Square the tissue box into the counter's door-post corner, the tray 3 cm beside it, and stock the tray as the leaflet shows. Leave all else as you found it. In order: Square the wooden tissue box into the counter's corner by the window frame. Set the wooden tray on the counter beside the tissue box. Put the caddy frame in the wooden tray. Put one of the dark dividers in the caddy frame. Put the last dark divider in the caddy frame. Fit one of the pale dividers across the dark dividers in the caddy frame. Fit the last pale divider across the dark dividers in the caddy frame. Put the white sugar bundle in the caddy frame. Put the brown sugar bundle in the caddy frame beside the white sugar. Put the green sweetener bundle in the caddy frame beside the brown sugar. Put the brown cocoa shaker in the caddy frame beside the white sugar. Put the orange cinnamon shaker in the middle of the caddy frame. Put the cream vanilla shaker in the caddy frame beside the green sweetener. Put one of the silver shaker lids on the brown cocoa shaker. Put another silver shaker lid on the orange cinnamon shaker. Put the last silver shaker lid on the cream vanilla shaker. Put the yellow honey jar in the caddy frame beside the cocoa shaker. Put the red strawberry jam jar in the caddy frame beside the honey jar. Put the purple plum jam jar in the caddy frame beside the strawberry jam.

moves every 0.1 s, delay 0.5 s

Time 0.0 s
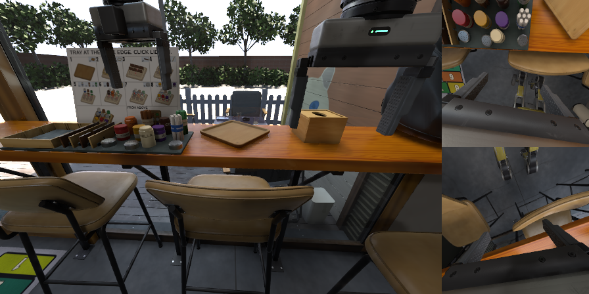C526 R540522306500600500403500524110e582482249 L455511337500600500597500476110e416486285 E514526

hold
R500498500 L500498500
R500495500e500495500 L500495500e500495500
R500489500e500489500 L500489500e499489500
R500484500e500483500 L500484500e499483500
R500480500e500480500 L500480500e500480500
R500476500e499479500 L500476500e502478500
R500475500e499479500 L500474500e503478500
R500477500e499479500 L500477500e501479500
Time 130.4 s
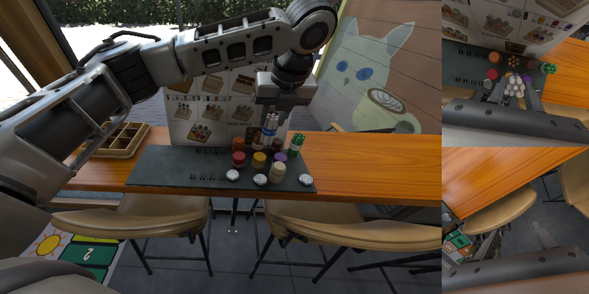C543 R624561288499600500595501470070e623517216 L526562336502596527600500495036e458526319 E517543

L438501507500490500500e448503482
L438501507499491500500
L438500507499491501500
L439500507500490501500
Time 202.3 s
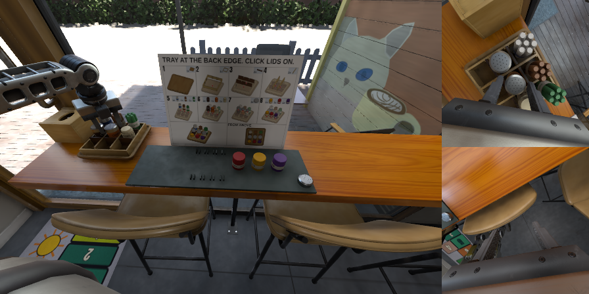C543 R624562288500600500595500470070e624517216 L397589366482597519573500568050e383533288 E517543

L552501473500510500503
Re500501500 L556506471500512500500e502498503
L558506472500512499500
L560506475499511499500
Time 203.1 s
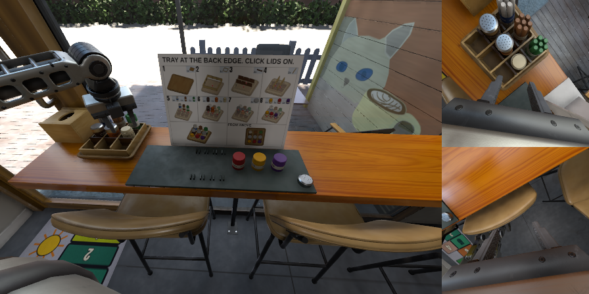C543 R624562288500600500595500470070e624517216 L420581354485596522583500555053e382532287 E517543

L563503486500511499500
L563502486499512500500
L563502486499512500500
L563502486500511499500e551499524
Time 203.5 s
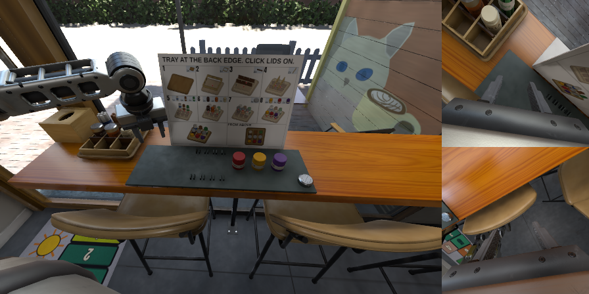C543 R624562288500600500595500470070e624517216 L447583344489596524592500540053e390532296 E517543

L563502487500511499500e554498520
L563502487500512499500e557500515
L563503486500512499500e558500510
L563503486500511500500
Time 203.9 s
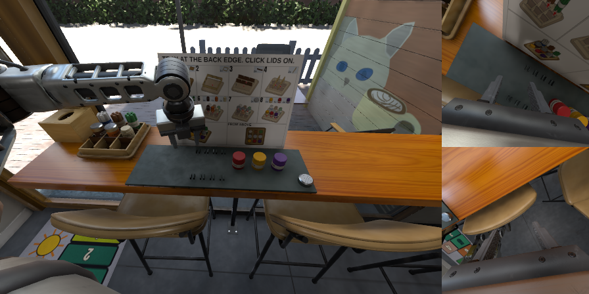C543 R624561288500600500595500470070e624517216 L471583339493596525597500526053e407530310 E517543

L563501487500511500500
L563502486500512499500
L563502486500512499500
L562502487501511499500e555500486
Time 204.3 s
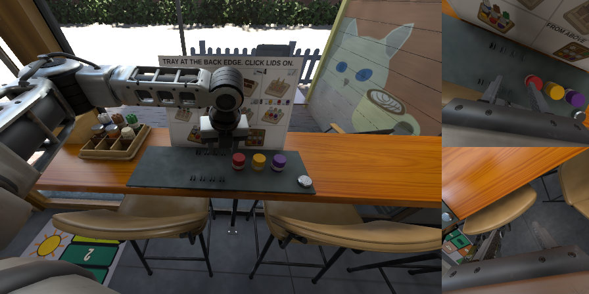C543 R624563288500600500595500470070e624518216 L501586332498597526600500507053e430531319 E517543

L560502488501511499500e552498482
L550501490500509499500
L538501493500507499500
L524501496500505499500
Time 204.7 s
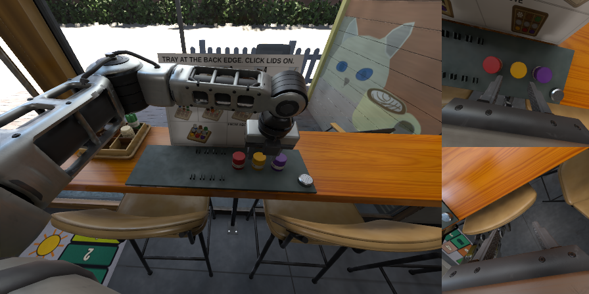C543 R624561288500600500595500470070e624517216 L525585327501597525600501492053e456531320 E517543

L513501498501503500500
L505500500
hold
hold
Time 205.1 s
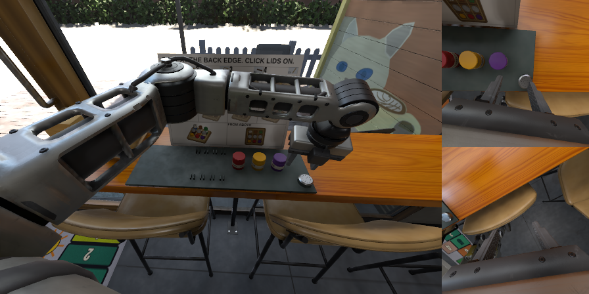C543 R624562288500600500595500470070e624517216 L552586321506597525597500476053e478531312 E517543

hold
hold
L498508499
L496517498
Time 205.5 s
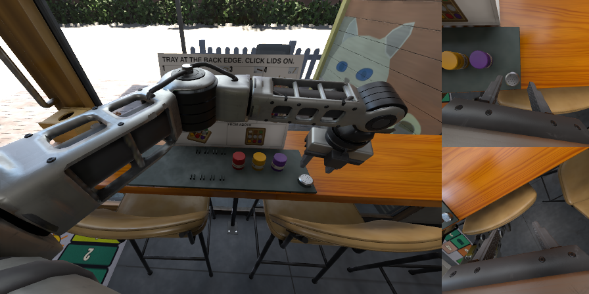C543 R624562288500600500595500470070e624517216 L561587319507597525595501470053e485532309 E517543

L496525499
L499527499
L500524499
L500517499
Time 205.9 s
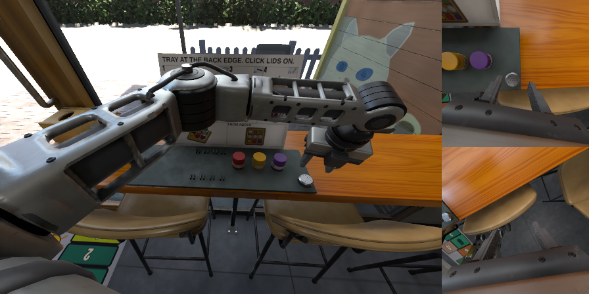C543 R624562288500600500595500470070e624517216 L561587319507597525595500470053e485532309 E517543

L500510500
L500506500500500500460
L500502500500500500460
L500500500500500500460
